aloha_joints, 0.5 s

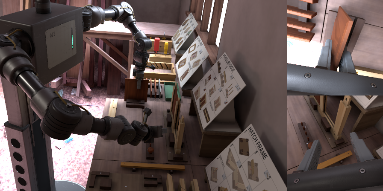R joints 74 27 -106 82 -7 15 -136, 608 -7 249, 19 87 -46, 93 -1 37, 56. L joints 80 84 -122 105 -50 -12 -52, 294 575 126, -1 3 -100, 36 -93 -3, 14. Torso joints 910. Base. Camera 878 -1045 1015, -28 83 -49, 93 36 7
[1.394, 1.458, -2.135, 1.825, -0.870, -0.211, -0.900, 0.13, 1.290, 0.478, -1.854, 1.429, -0.126, 0.264, -2.367, 0.51, 0.910, 0.000, 0.000, 0.000]

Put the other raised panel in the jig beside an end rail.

[1.397, 1.457, -2.133, 1.826, -0.875, -0.210, -0.897, 0.00, 1.290, 0.479, -1.854, 1.429, -0.126, 0.264, -2.367, 0.51, 0.910, 0.000, 0.000, 0.000]
